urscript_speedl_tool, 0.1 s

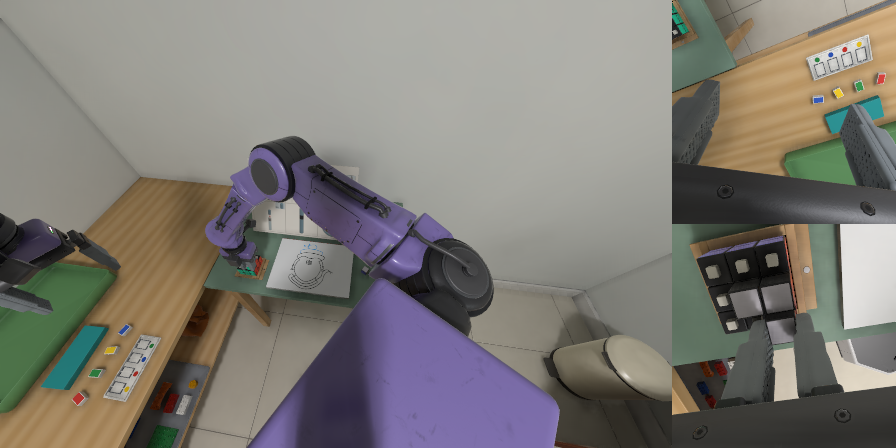R -301 698 359, 0 100 0, 99 0 -14, 20. L -456 377 160, 0 100 0, -64 0 -77, 94. Base. Head -50 52. Camera 1530, 0 79 61, 100 0 0

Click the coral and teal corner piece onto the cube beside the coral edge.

speedl(in_tool([-0.002, 0.008, 0.017, 0.00, 0.00, 0.00]), a=5) # right
rq_move(254) # right
speedl(in_tool([0.000, 0.000, 0.000, 0.00, 0.00, 0.00]), a=5) # left
rq_move(0) # left
set_base([0.000, 0.000, 0.00])
set_head([0.00, 0.00])
